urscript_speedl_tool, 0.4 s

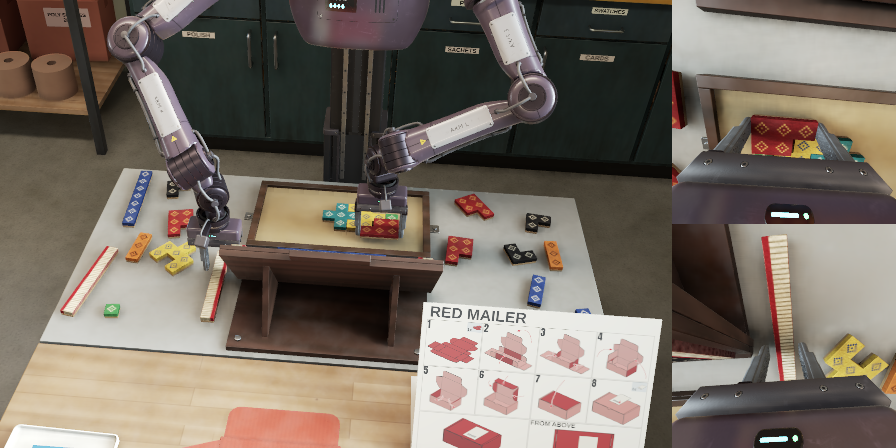R -234 1179 1232, 0 100 0, -100 0 6, 41. L 129 1177 1355, 1 100 0, -100 1 8, 89. Base. Camera 1204, 2 65 76, 100 -2 0

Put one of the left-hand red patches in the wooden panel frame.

speedl(in_tool([0.004, 0.001, 0.049, 0.00, 0.02, 0.00]), a=5) # right
rq_move(160) # right
speedl(in_tool([-0.007, 0.004, 0.027, 0.00, 0.00, 0.00]), a=5) # left
rq_move(60) # left
set_base([0.000, 0.000, 0.000])
